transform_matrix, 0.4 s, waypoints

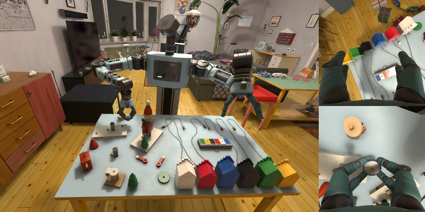R 385 -197 80, 0 1 -100, -49 87 0, 19, tips 19 -17 130, 19 18 130, -19 19 130, -19 -19 130. L 550 384 304, 46 12 -88, -20 -95 -23, 112, tips 19 66 131, 19 -66 131, -19 -66 131, -19 66 131. Base. Camera 1108 142 607, -86 -16 -49, -21 98 5
right matrix: -0.873 -0.488 0.001 0.385 -0.488 0.873 0.006 -0.197 -0.004 0.005 -1.000 0.080; gripper: 0.019; thumb: 0.019 -0.017 0.130; index: 0.019 0.018 0.130; middle: -0.019 0.019 0.130; ring: -0.019 -0.019 0.130
left matrix: 0.868 -0.200 0.455 0.550 -0.283 -0.951 0.122 0.384 0.409 -0.235 -0.882 0.304; gripper: 0.112; thumb: 0.019 0.066 0.131; index: 0.019 -0.066 0.131; middle: -0.019 -0.066 0.131; ring: -0.019 0.066 0.131
base: 0.000 0.000 0.000

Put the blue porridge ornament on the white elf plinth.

right matrix: -0.999 0.047 0.015 0.407 0.047 0.999 0.008 -0.210 -0.015 0.009 -1.000 0.085; gripper: 0.004; thumb: 0.018 -0.004 0.125; index: 0.020 -0.003 0.121; middle: -0.018 -0.004 0.120; ring: -0.018 0.004 0.120
